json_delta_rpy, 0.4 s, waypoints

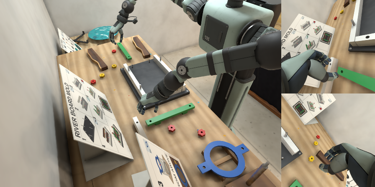R 499 -382 173, 1 1 -100, 99 12 1, 25, tips 13 20 104, 18 58 105, 3 58 105, -11 58 102. L 526 140 100, 0 3 -100, -84 55 2, 38, tips 12 -14 105, 18 -65 106, 3 -64 106, -10 -65 102. Base. Camera 712 605 681, -23 -69 -69, -92 38 -7

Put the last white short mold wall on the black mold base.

{"right": {"position": {"x": 0.2, "y": -0.2, "z": -0.2}, "thumb": {"thumb_x": -0.1, "thumb_y": 0.1, "thumb_z": 0.0}, "index": {"index_x": 0.0, "index_y": 0.4, "index_z": -0.1}, "middle": {"middle_x": 0.0, "middle_y": -0.5, "middle_z": 0.2}, "ring": {"ring_x": 0.0, "ring_y": 0.1, "ring_z": 0.0}}, "left": {"position": {"x": 55.8, "y": 46.0, "z": -9.9}, "rotation": {"roll": -1.7, "pitch": -0.3, "yaw": 25.6}, "thumb": {"thumb_x": 0.1, "thumb_y": 0.1, "thumb_z": 0.0}, "index": {"index_x": 0.0, "index_y": -0.1, "index_z": 0.0}, "middle": {"middle_x": 0.0, "middle_y": -0.1, "middle_z": 0.0}, "ring": {"ring_x": 0.0, "ring_y": -0.1, "ring_z": 0.0}}}
